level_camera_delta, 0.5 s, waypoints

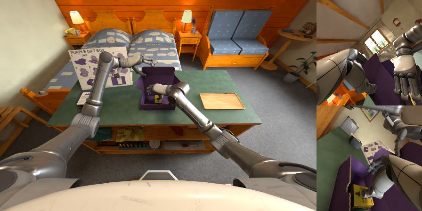R -32 552 513, -29 90 32, -85 -39 35, 58, tips 13 15 134, 25 89 135, 7 89 135, -12 89 131. L -60 392 580, 62 76 22, -74 65 -16, 60, tips 12 -12 134, 24 -88 135, 6 -88 135, -11 -89 131. Base. Head 0 52. Camera 632, 0 79 61, 100 0 0

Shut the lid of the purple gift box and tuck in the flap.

R501514501500500502520t497480498i500500500m500500500r500500500 L499501492542502500498t500498501i503500500m500500500r500500500 B500500500
